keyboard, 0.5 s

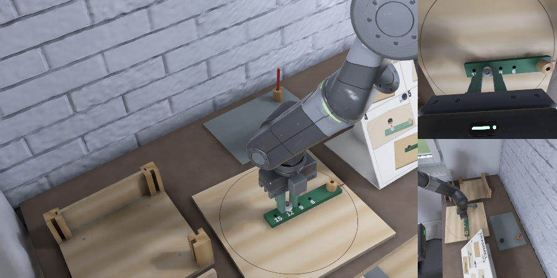R 87 767 609, 0 100 0, 89 0 45, 21. Base. Camera 814, -7 67 73, 99 11 0

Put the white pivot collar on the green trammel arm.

> f9 x20
